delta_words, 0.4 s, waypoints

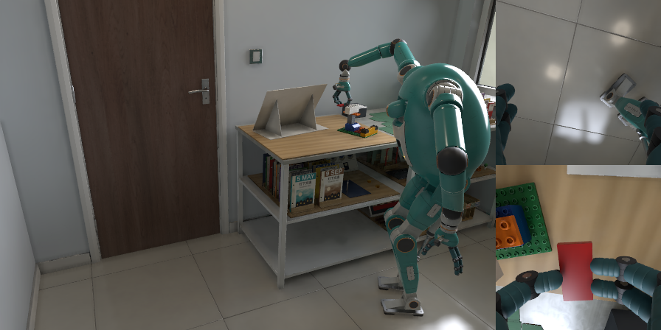R 573 564 2352, 1 100 1, -58 0 82, 25, tips 0 -23 130, 12 19 130, -12 19 130. L 779 959 1321, 0 100 1, -56 -1 83, 126, tips 0 75 145, 12 -74 147, -12 -74 147. Base. Camera 1480, 0 38 93, 100 0 0

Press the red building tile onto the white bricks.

R right 21 up 43 near 78 ccw 5 close 15t500504499i500497499m500497499 L right 0 B500500500
